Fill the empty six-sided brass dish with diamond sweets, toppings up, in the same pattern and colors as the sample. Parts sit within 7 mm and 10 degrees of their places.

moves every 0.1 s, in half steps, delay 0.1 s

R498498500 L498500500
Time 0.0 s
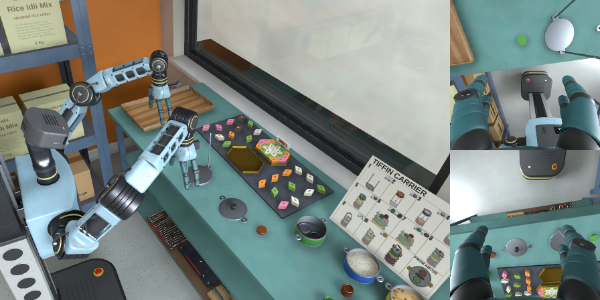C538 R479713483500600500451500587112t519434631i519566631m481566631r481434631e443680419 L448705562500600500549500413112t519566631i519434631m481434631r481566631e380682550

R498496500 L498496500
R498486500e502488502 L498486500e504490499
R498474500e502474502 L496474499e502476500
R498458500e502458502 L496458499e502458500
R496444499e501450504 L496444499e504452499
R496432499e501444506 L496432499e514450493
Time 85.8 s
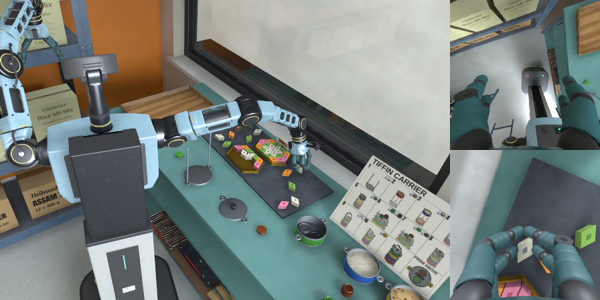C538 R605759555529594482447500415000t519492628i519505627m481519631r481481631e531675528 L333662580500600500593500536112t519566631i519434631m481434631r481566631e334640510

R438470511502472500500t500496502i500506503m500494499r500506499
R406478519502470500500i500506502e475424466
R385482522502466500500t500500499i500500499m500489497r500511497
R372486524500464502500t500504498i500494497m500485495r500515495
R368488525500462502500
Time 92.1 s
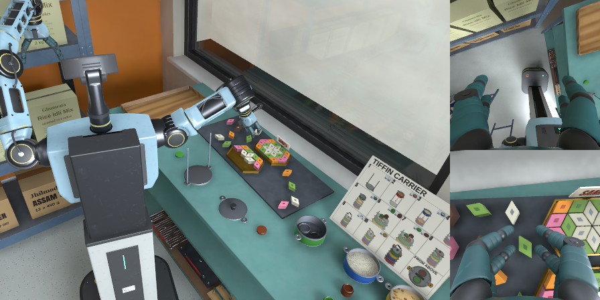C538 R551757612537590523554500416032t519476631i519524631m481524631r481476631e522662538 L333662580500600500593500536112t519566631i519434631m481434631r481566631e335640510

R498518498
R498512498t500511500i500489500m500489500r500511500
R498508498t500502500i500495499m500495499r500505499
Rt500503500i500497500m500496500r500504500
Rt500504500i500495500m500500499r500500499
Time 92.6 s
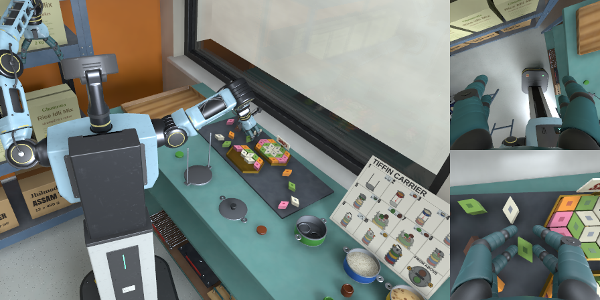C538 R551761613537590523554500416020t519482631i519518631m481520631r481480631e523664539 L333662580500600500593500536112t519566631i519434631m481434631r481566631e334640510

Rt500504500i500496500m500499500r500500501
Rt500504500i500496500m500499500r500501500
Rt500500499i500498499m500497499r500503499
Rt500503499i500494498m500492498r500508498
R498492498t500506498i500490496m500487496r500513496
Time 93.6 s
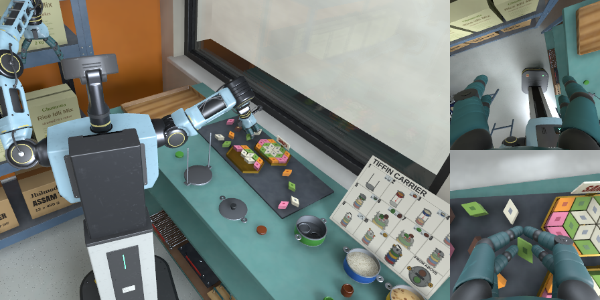C538 R551758612538590522551500414000t519490628i519505627m481519631r481481631e522663539 L333662580500600500593500536112t519566631i519434631m481434631r481566631e334640510

R461472426500532500500
R447478403500536500500
R441484387500540500500
R436492380500542500500
R441498387498540502500e484464462
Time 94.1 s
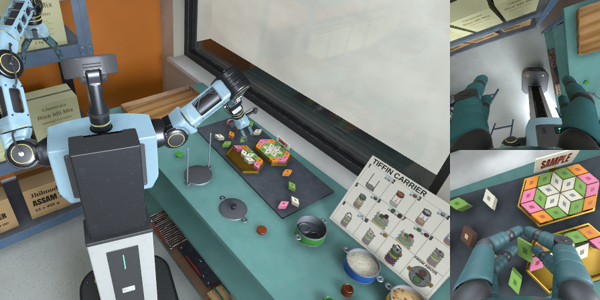C538 R543752596542590513529501404000t519490628i519505627m481519631r481481631e517651534 L333662580500600500593500536112t519566631i519434631m481434631r481566631e334640510

R451504404498534502500e503488460
R466504431498524502500e513502466
R480504461e512506480
hold
hold
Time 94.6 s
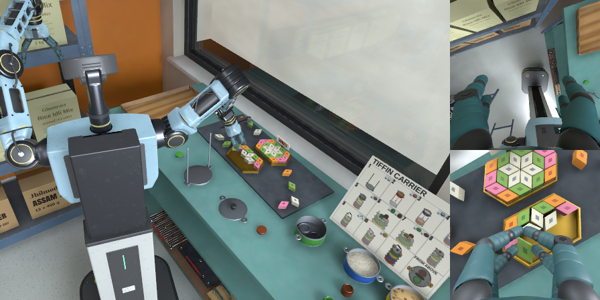C538 R535753580544590505510501401000t519490628i519505627m481519631r481481631e516646527 L333662580500600500593500536112t519566631i519434631m481434631r481566631e335640510

R498498498500502500500
hold
hold
hold
hold
hold
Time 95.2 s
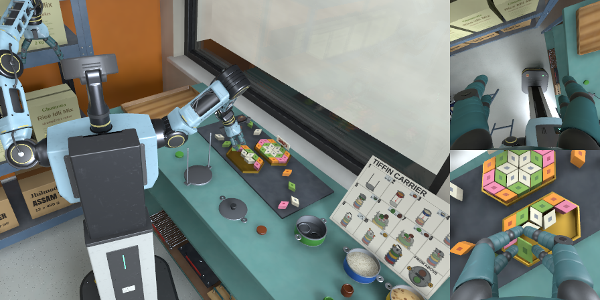C538 R535753580544590504509500400000t519490628i519505627m481519631r481481631e516647526 L333662580500600500593500536112t519566631i519434631m481434631r481566631e335640510

hold
R503508497500502500500
R505518495500504500500
R505524495
R502522498500504500500
R504516501
R506508501
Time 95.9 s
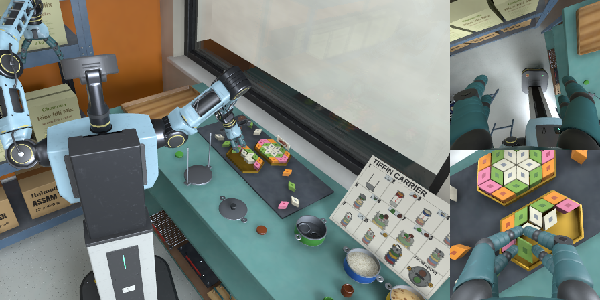C538 R535756580544590503507500400000t519490628i519505627m481519631r481481631e517649528 L333662580500600500593500536112t519566631i519434631m481434631r481566631e335640510

R510504502
R511500504
R511500504
R509498504
R508498502
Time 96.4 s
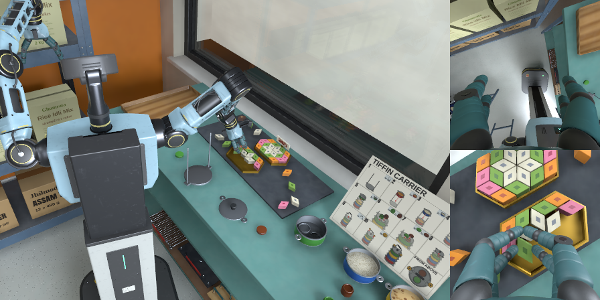C538 R537758581544590503506500400000t519490628i519505627m481519631r481481631e518650529 L333662580500600500593500536112t519566631i519434631m481434631r481566631e335640510

hold
Rt500497501i500504501m500492497r500508497
Rt500490502i500513503m500500499r500501499
Rt500487502i500518504m500505500r500496500
Rt500489502i500515503m500505500r500495500
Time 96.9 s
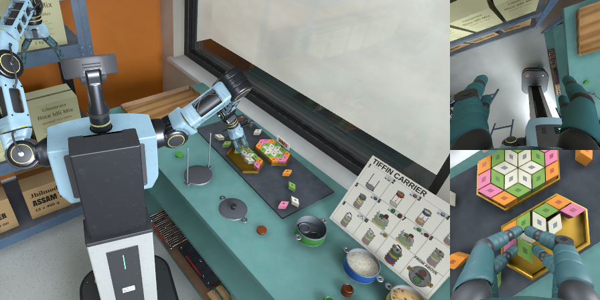C538 R538758581544590503506500400005t519487629i519509628m481519631r481481631e518650530 L333662580500600500593500536112t519566631i519434631m481434631r481566631e335640510

Rm500505500r500495500
Rm500502500r500497500
Ri500502500r500499500
hold
hold
R498488502500498500500
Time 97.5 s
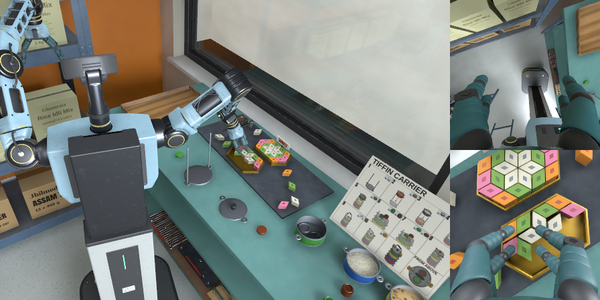C538 R538758581544590503507500400031t519476631i519524631m481524631r481475631e518650530 L333662580500600500593500536112t519566631i519434631m481434631r481566631e335640510

R493478505
R479470520
R461472537500498500500
R443480555
R433490565
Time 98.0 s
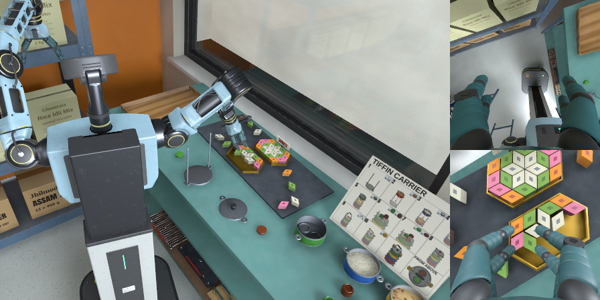C538 R535754585544590503508500400031t519476631i519524631m481524631r481475631e518650529 L333662580500600500593500536112t519566631i519434631m481434631r481566631e335640510

R435500564
R448504550
R467504530
hold
hold
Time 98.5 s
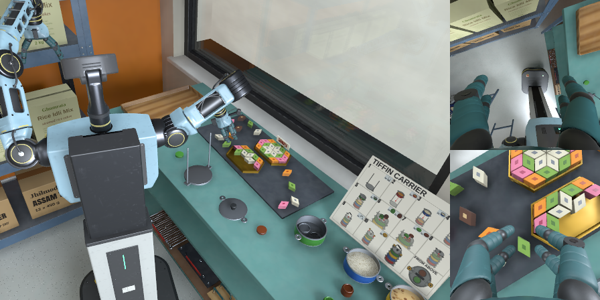C538 R524754596544590503508499400031t519476631i519524631m481524631r481475631e519656537 L333662580500600500593500536112t519566631i519434631m481434631r481566631e335640510

hold
hold
hold
R500516500500498500500
R500530500
R500538500
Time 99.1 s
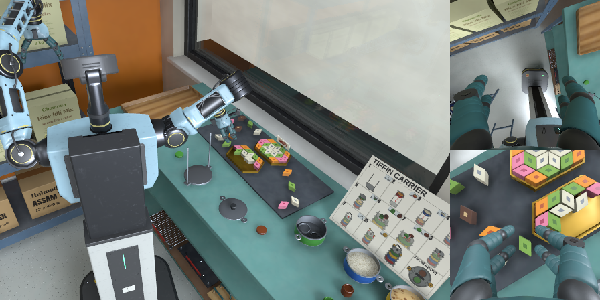C538 R524755597544590504508500400031t519476631i519524631m481524631r481475631e519657538 L333662580500600500593500536112t519566631i519434631m481434631r481566631e335640510

R500534500
R500524498
R498516498t500506500i500495500m500495500r500506500
R498510498502498500500t500511500i500489500m500489500r500512500
R498506498t500502500i500498500m500499500r500502500
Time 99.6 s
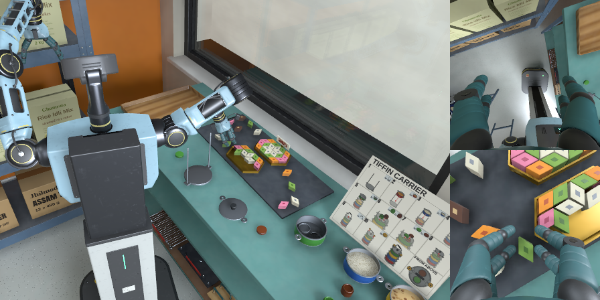C538 R524761597544590504509500400026t519479631i519522631m481522631r481478631e521661541 L333662580500600500593500536112t519566631i519434631m481434631r481566631e335640510

Rt500504498i500493498m500494498r500506498
Rt500505497i500491496m500489496r500511496
Rt500507497i500489496m500487496r500513496
Rr500512496
hold
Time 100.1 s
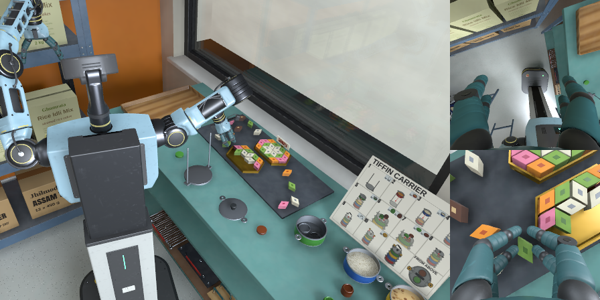C538 R524762597543590504510500400005t519488628i519509628m481519630r481482631e521662541 L333662580500600500593500536112t519566631i519434631m481434631r481566631e335640510

R498496498
R498490498
R498480498
R501466494500502500500
R504456489500504500500
R519458469
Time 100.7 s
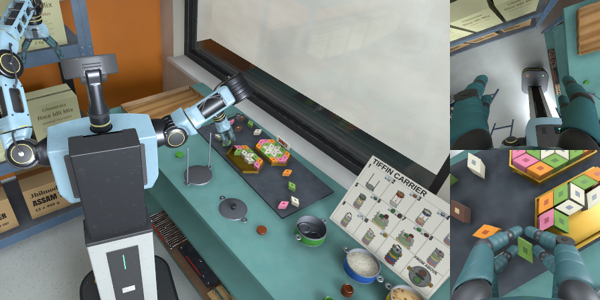C538 R524760597543590504510500400002t519489628i519507627m481519630r481482631e520660540 L333662580500600500593500536112t519566631i519434631m481434631r481566631e335640510

R534468448
R549478423
R561482405
R568484394
R571488390e489462420
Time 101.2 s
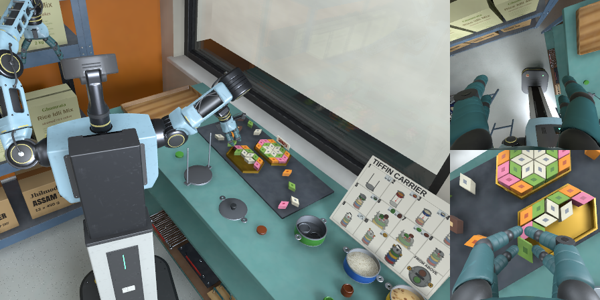C538 R531754587543590504508501400001t519489628i519507627m481519630r481482631e518650530 L333662580500600500593500536112t519566631i519434631m481434631r481566631e335640510

R571494390e492472423
R568500392e490480430
R559504406
R547504426
R526502455
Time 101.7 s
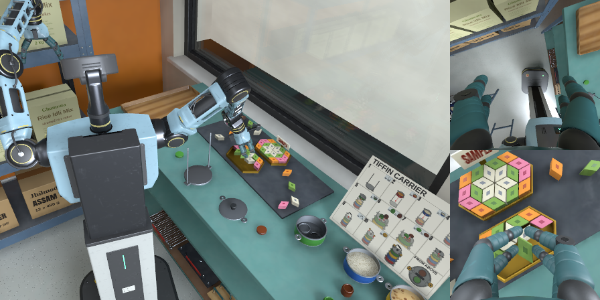C538 R546753565543590504508501400001t519489628i519507627m481519630r481482631e515644515 L333662580500600500593500536112t519566631i519434631m481434631r481566631e335640510

hold
R504498491
hold
hold
R498498498
hold
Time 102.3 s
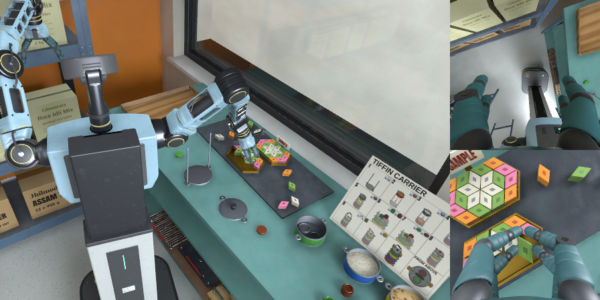C538 R549753560543590504508500400001t519489628i519507627m481519630r481482631e514643512 L333662580500600500593500536112t519566631i519434631m481434631r481566631e335640510

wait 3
R500508498
R500518498
R500524498
R500522498
R502516500
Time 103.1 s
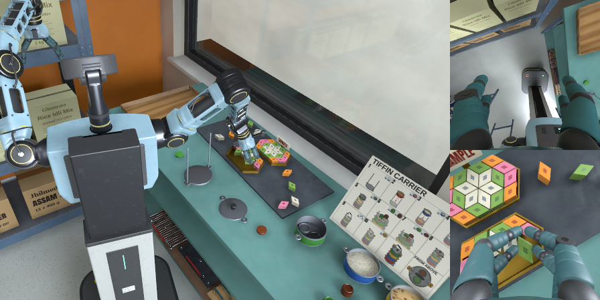C538 R549755560543590504508500400001t519489628i519507627m481519630r481482631e515644514 L333662580500600500593500536112t519566631i519434631m481434631r481566631e335640510

R503510503
R507504506
R509500506
R509498506
R509498506
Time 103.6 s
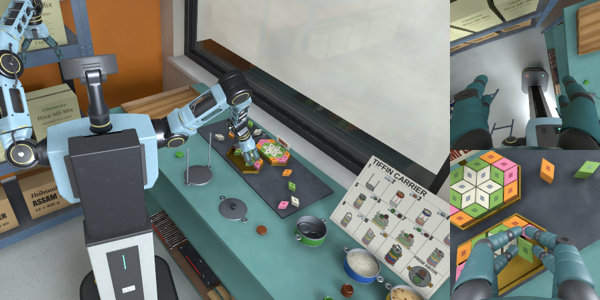C538 R550758561543590504508500400001t519489628i519507627m481519630r481482631e517646516 L333662580500600500593500536112t519566631i519434631m481434631r481566631e335640510

hold
R504498501i500501500
R502498500t500497501i500504501m500492497r500507497
Rt500491502i500511503m500499499r500500499
Rt500488503i500516504m500504501r500495501
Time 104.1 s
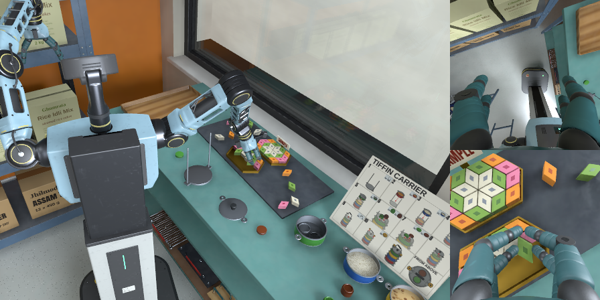C538 R552758562543590504508500400003t519489628i519508627m481519630r481481631e518646516 L333662580500600500593500536112t519566631i519434631m481434631r481566631e335640510

Rt500490502m500505501r500495501
Rm500505501r500495501
Rm500503500r500498500
Rm500501500
hold
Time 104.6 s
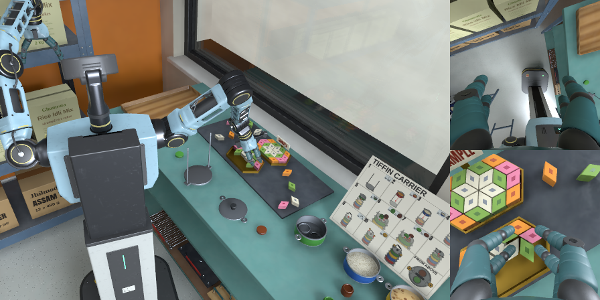C538 R552758562543590504508500400030t519476631i519523631m481524631r481476631e518646516 L333662580500600500593500536112t519566631i519434631m481434631r481566631e335640510

hold
R501488494500510498500
R505478487500520500500
R521476468499524504500
R538482445500524508500
R560488421501526513500
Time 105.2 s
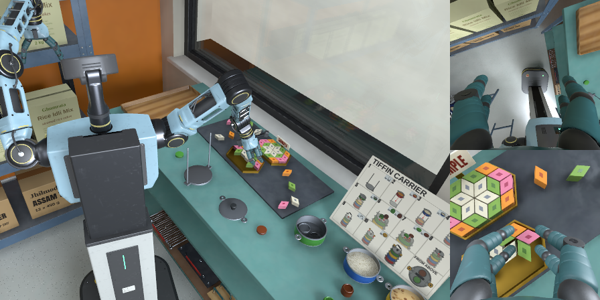C538 R554755560543590499498500400031t519476631i519524631m481524631r481476631e517645515 L333662580500600500593500536112t519566631i519434631m481434631r481566631e335640510

R574490403503528515500
R582490395502528517500
R583492391502530517500
R583494389502530517500e516534426
R581498389504530517500e518544426
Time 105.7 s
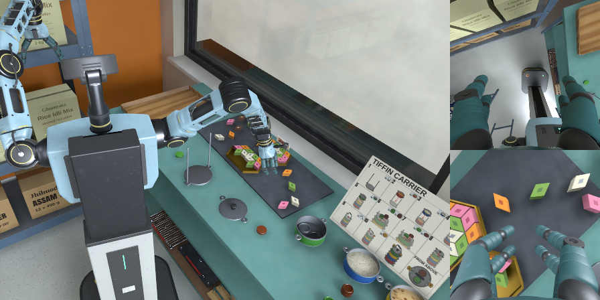C538 R569754540532595494479501402031t519476631i519524631m481524631r481476631e517646504 L333662580500600500593500536112t519566631i519434631m481434631r481566631e335640510

R583500389505530515500e521552431
R581504389505530515500e521550451
R582506387505530515500e522544476
R579508390505528515500e524544491
R569506407506524511500
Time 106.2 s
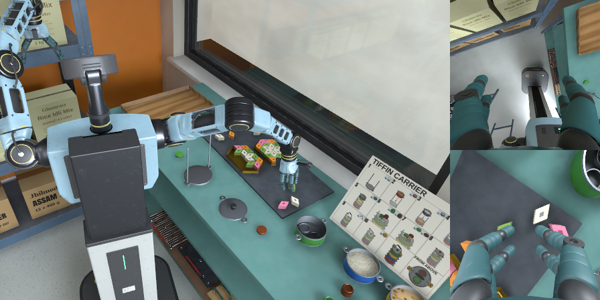C538 R586755518518598492458500409031t519476631i519524631m481524631r481476631e521656491 L333662580500600500593500536112t519566631i519434631m481434631r481566631e335640510

R554504428504520509500
R532502454503512505500
hold
hold
hold
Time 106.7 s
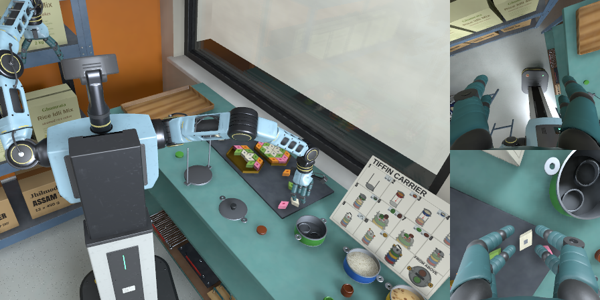C538 R594756506511599493449500414031t519476631i519524631m481524631r481476631e524663489 L333662579500600500593500536112t519566631i519434631m481434631r481566631e335640510

hold
hold
R500514500
R500528500
R500536500
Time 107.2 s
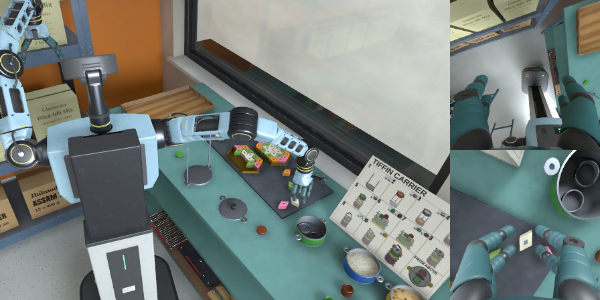C538 R594757506512599493449500414031t519476631i519524631m481524631r481476631e525663489 L333662580500600500593500536112t519566631i519434631m481434631r481566631e335640510

R498534498
R498524498
R498516498t500506500i500495500m500494500r500506500
R498510498t500502500i500498500m500498500r500502500
R498506498t500504499i500493498m500493498r500508498
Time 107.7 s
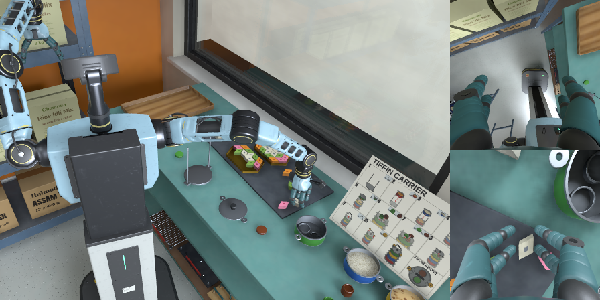C538 R595762506512599493449500414027t519479631i519522631m481522631r481478631e526667490 L333662580500600500593500536112t519566631i519434631m481434631r481566631e335640510

Rt500505500i500495500m500495500r500505500
Rt500504500
R498500500500502500500t500504500i500497501m500501500r500499500
Rt500504501i500496501m500501500r500499500
Rt500501500i500498500m500495499r500505499
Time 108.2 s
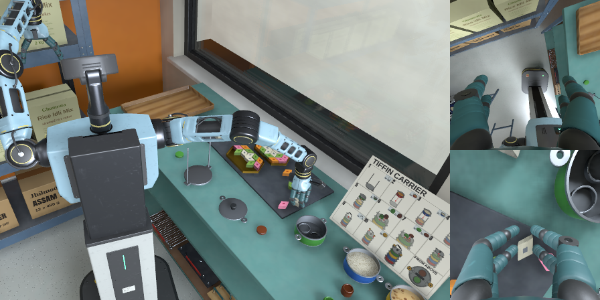C538 R594763506512599493449500414015t519484631i519516631m481521631r481480631e527667490 L333662580500600500593500536112t519566631i519434631m481434631r481566631e335640510

R500498498t500503498i500494497m500489497r500511497
R498488498t500506497i500490495m500485495r500515495
R498478498m500485495
R496464499500508500500r500514495
R491458504500518500500i500498499
